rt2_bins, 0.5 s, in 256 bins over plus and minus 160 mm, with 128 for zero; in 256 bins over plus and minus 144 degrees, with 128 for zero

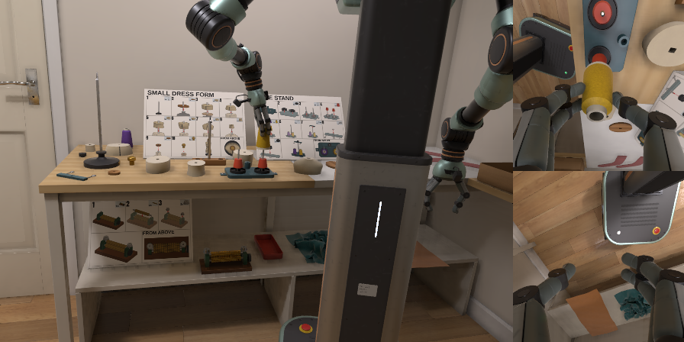R 111 -245 767, 0 0 -100, 0 100 0, 59, tips 0 -39 145, 12 38 146, -12 38 146. L 298 330 927, 8 -25 -96, 94 34 -1, 30, tips 0 24 145, 12 -24 147, -12 -23 147. Base. Camera -1035 200 1151, 96 10 -27, 12 -99 6

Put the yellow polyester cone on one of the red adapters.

0 128 128 128 128 128 128 134 128 128 128 128 128 128 128 128 128 129 127 113 128 128 128 224 128 128 128 128 128 128 128 128 128 128 128 128
